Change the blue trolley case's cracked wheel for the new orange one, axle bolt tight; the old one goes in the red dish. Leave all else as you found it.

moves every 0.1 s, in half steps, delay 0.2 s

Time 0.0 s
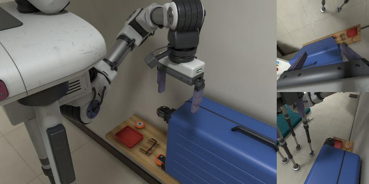C535 R529598379499600500436499576110e504571459

hold
B496502495
B486509483
B472518465
B459527450
B452532441
B451533440
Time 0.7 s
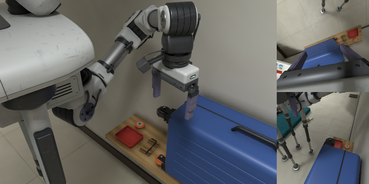C535 R519598368499600500442499581110e501571450

B455530444
B464524455
B477515471
hold
hold
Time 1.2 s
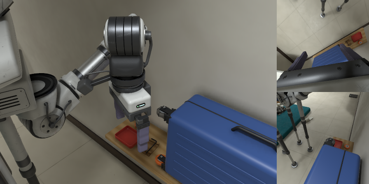C535 R495598347499600500457499590110e492571431

hold
hold
hold
hold
R501510516500488500460
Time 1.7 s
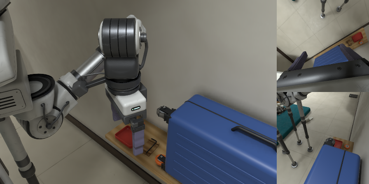C535 R495598347499600500457499590110e492571431

R503522537500474500460
R506542567502452501460
R508558592502434501460
R508568610501422503460
R508570614501418503462
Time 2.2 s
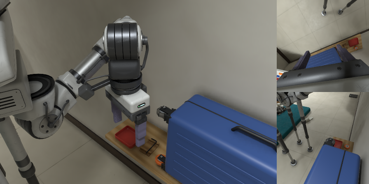C535 R496606358499600501432498574075e483574442

R508570614501416503500
R508570614502416501500
R507570616502418501500e376532557
R507570616501418503500
R508570614501416503500
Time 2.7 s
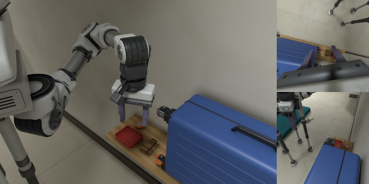C535 R498624387497600499401497511043e455584462

R510572615499416502500
R510572615499418502500
R510570615499418502500
R510570615502416501500
R509572613500416500500
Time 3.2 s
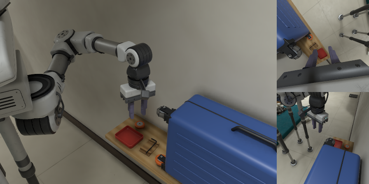C535 R500642415495600495419493442037e429593468

R514580606500414500500
R521590596498412499500
R528604577498410499500
R535614558498410499500
R539622538498412499500
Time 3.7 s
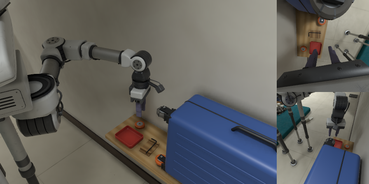C535 R504663440499600492482492402037e418601469

R542626524498414499500
R544626514498416499500
R546624510499418497500e536580499
R539612507499428497500e529578496
R529596505499440497500e519568493
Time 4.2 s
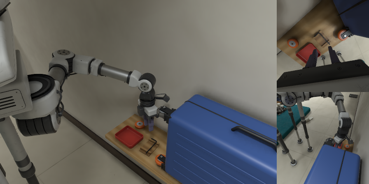C535 R514695447504600491553490416037e425617470

R519566502501458498500
R510542498501472498500
R504518497
hold
hold
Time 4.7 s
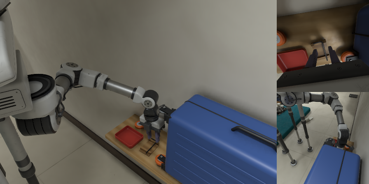C535 R518710447508599493579490439037e428628468

hold
R502500501500500500500
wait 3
R501502498500500500481
R501508498
R501512498
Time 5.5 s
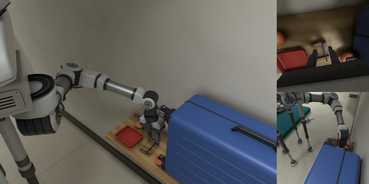C535 R518710447508599493579490439037e428628468

R501512498
R501512498
R503512499
R502512501
R502512501
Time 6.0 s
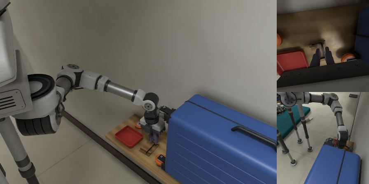C535 R518713447508599493579490439018e429630468

R500512500
R501512498
R501512498
R502512496
R503512499
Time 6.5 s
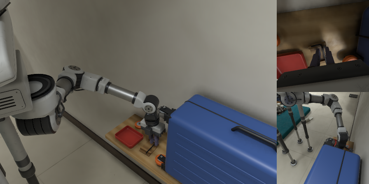C535 R519716446508599493579490439018e429631468

R503510499
R500510500
R500510500
R500510500
R503510499
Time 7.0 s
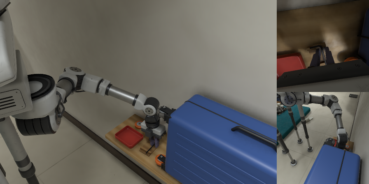C535 R519719446508599493579490439018e430633467

R500500500
hold
hold
hold
hold
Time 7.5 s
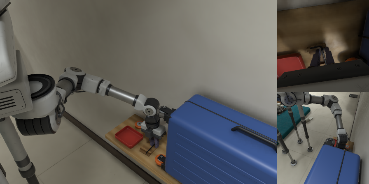C535 R519719446508599493579490439018e430633467

hold
R502500501
R502498501500500500483
hold
hold
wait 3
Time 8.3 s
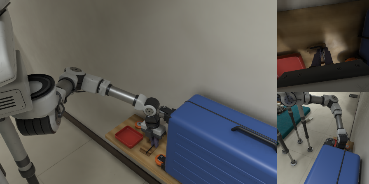C535 R519719446508599493579490439005e430633467

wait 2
R497484501500500500506
R496462500500502500500
R488428501500514500500
R479402497502532501500
R469382496504550502500
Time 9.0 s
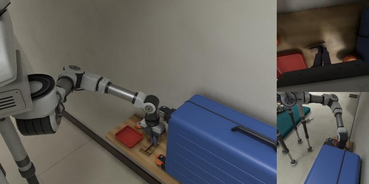C535 R518712446508599493576490436005e429629468

R464378492503562504500
R460378490503568504500e470426503
R461378488505570504500
R463378480505574504500
R468380469505578503500
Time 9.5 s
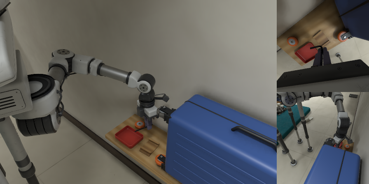C535 R509682445503600494535493407005e421609470

R479390446504582502500
R487406423504584502500
R502430402504580500500
R512450391504574500500e568482501
R515466397503562499500
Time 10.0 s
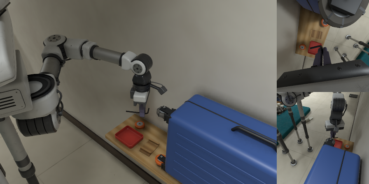C535 R505656430500600498467498406005e423595468

R515476412503550499500
R509484438501534498500
R505490461500522500500
R503496484
R503498495
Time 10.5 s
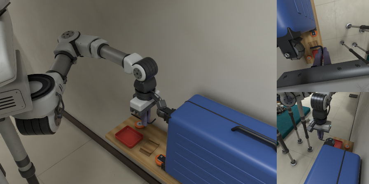C535 R507650411500600500433500426005e437592468

hold
R500500500
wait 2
R510502511499500497500
R521504521
R524500524499502497500
R518492517498502499500
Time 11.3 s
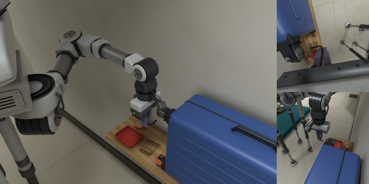C535 R509650412501600500432500426005e438593468

R510480511
R506474507
R505470504
R506470505
R507472508
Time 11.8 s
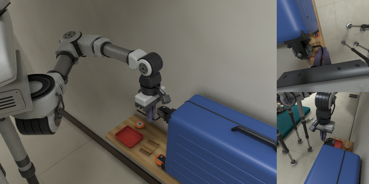C535 R512647415501600498432500427005e438592467

R510474511
R511476514501500498500
R514474513
R509462509497500496500
R506450505495504496500
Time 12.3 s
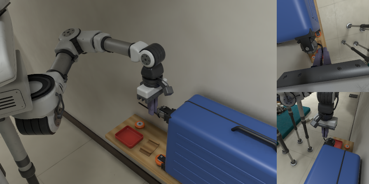C535 R514640418502600499432500427005e438589467

R503454517495522496500
R503470530497544496506
R506482545496564498500
R507488552496574498500e493524506
R505492542496562498500e489498499
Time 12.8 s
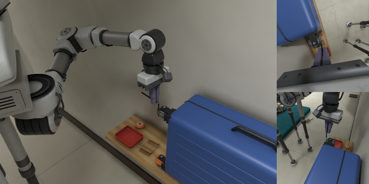C535 R516631422504600495418500442004e436591467

R502494528498542499500
R500496513500520500500
hold
hold
hold
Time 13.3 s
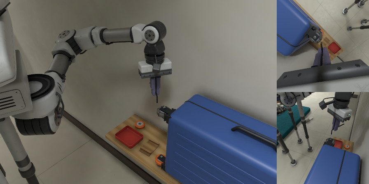C535 R517629430502600491403500478004e434592468

hold
R500500500500500500490
R504500497
R507502494
R511502492502500501500
R511502492
R511500492
R510502493
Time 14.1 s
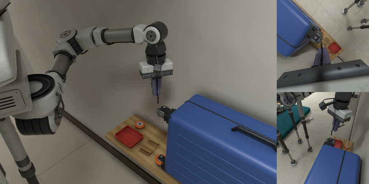C535 R518629429502600491403500477004e437591467

R510502493
R510502493503500499500
R510500493
R511502492
R511502492
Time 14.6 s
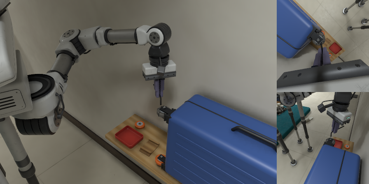C535 R521630427502600493403500478004e439590467

R510502493
R509502495502500501500
R506504496
R503506499
R501508503
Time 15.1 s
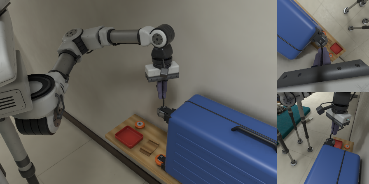C535 R523630426502600493403500477004e442590466

R501510503
R500512500
R499498502
hold
hold
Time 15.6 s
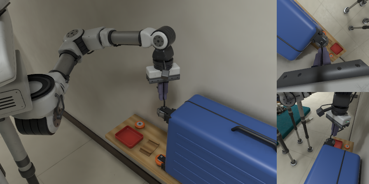C535 R523632426502600493403501477004e442591467

hold
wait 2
R499498502
R498502504500496500500
R496504503500494500500
R495508502500492500500
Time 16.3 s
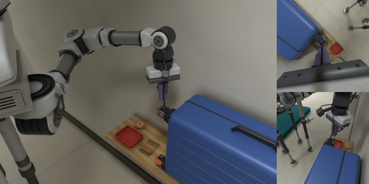C535 R523632426502600493403500477004e442591467

R496508500502494501500
R498506499502494501500
R501504498501494503500
R503504499501494503500
R502506501502486501500
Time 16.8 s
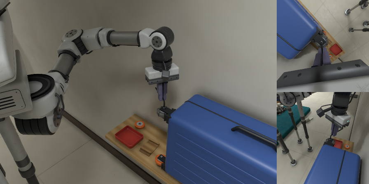C535 R523632425503600493404500471004e441591467

R497504501500472500500
R494504499500462500500
R490504498500458500500
R502500501500508500500
hold
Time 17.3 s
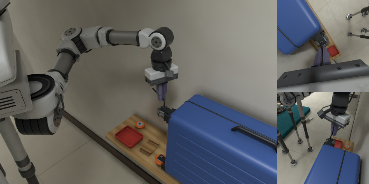C535 R522632425504600494413500451004e440588466

hold
hold
hold
R496502498500480500500
R493502497500458500500
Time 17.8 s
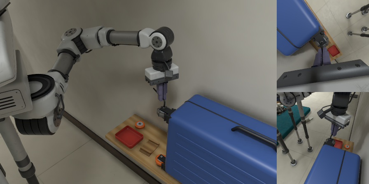C535 R523632425503600493408500460004e441589466

R490502493500430500500
R489502490498410499500
R489502486498398499500
R492502485498394499500e489470490
R495502482500394500500e503484495
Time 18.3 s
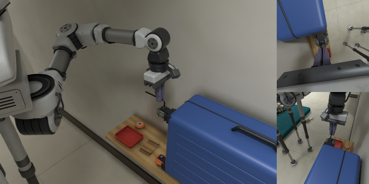C535 R520632424507600496447500415004e436582465

R497502483498396499500e513506500
R500502482498396499500e517496497
R504502482498396499500e525502498
R508502484497394501500e529490494
R509502485497402501500e534508498
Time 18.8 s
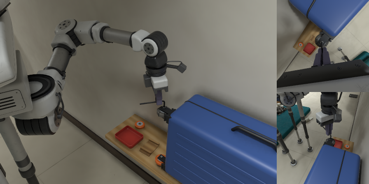C535 R520632419507600503534500406004e439580464

R506502492498436499500e524514500
R502502496500472500500e512516503
hold
hold
R499502502500502500500
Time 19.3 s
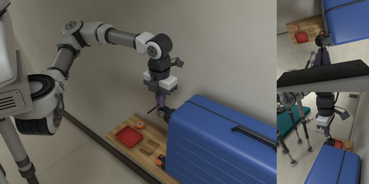C535 R521632417505600505573500432004e443581464

R499502502500508500500
R496502503499512502500
R497500501499510502500
R499498502
R499492502
R499488502
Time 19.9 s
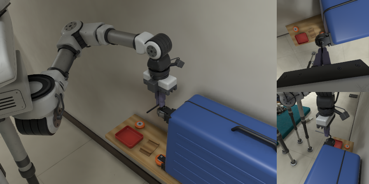C535 R521632417506600505569499428004e443582464

R500488500
R500492500
hold
hold
hold
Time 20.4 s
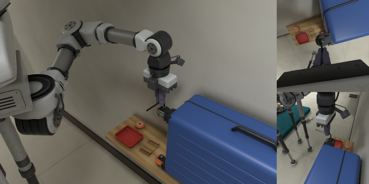C535 R521630417505600505569500428004e443581464

R492500507500502500506
R482502516
R470504526500500500500
R466508530
R474522523
R488534512499500502500
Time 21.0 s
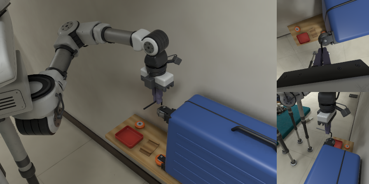C535 R517631421506600505569500427004e436583465

R496540503
R502532501
R508518493
R513508486
R518502480
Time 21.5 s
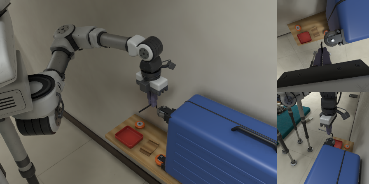C535 R514638423505600504569500427004e435586466

R521500479
R522500477
R518498480501500498506
R510486487
R504474497
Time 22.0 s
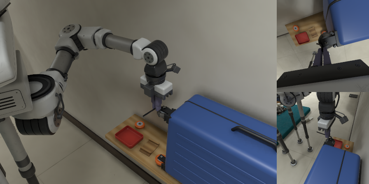C535 R519639418505600505569500428005e442585465

R496472509498500499506
R489484524
R478510547498498499500
R468536569498496499500
R461560583496494498500
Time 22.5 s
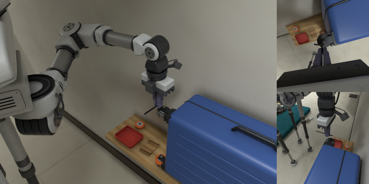C535 R518634420506600504569499428005e437584465

R462574586497492496500e421562514
R475594572497492496500
R490610555499494497500
R505620536499494497500
R513624524497494496500
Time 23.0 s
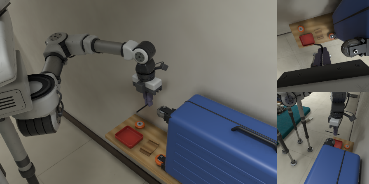C535 R511652439508600502573496432005e421599469

R517624517497492496500
R517624515497494496500
R519622516498494495500e507574499
R517620515498494495500
R515606511499494497500
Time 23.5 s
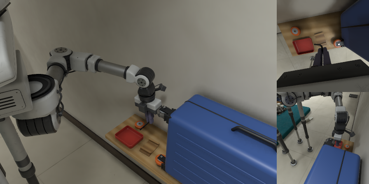C535 R514684444510600500576492436005e422616470

R512586508499496497500
R509558504
R504536502499498497500
R503516499500498500500
R500506500
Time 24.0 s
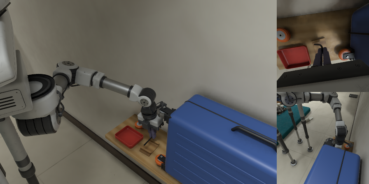C535 R517706446512599499578490439005e425627468

hold
hold
hold
R498510504502500501500
R497522505505500504500
R497530505505500504500
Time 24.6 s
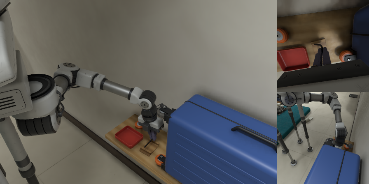C535 R517707446512599499579490439005e425628468

R498530504505500504500
R500526500502500501500
R506522496499500497500
R509520495497500496500
R507522494497500496500
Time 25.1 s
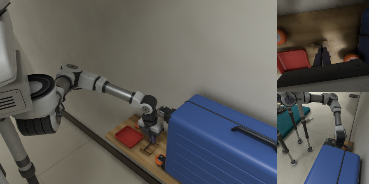C535 R517714447510600502579493439005e427630468

R504520495497500496500
R502518496497500496514
hold
hold
hold
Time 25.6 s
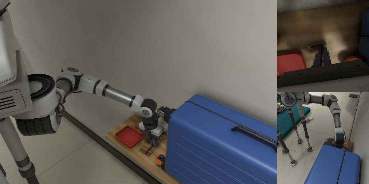C535 R518718446513599500579490439006e427634467

hold
R502500501
hold
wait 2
R497482501
R496462500500506500500
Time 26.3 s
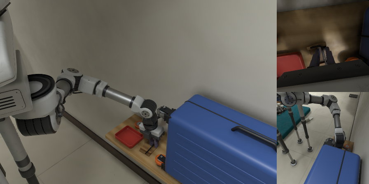C535 R518719446513599500579490439019e427634467

R492432503500528500500
R489414504501556503500
R489398508501584503500e489426510
R489394508502602505500e497428507
R489390510502612505500e496432505
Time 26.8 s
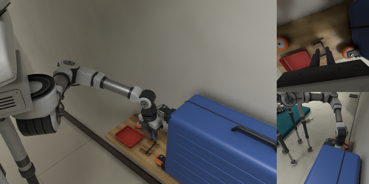C535 R516702447511599496554491416019e425622469

R487390509503614504500
R489390510503614504500
R489392510505614503500
R490392513505614503500
R490392513504614502500
